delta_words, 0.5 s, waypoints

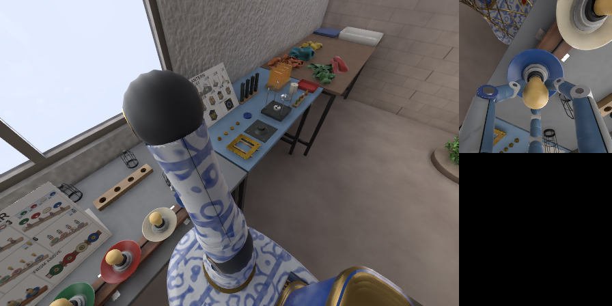R -166 652 378, 0 100 1, -86 -1 52, 36, tips 0 -26 146, 23 12 146, -22 13 146. Base. Camera 1602, 0 76 65, 100 0 0

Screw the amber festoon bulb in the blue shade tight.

R right 1 up 1 cw 64 tipleft 1 close 15t500509496i487494495m511492495 B500500500
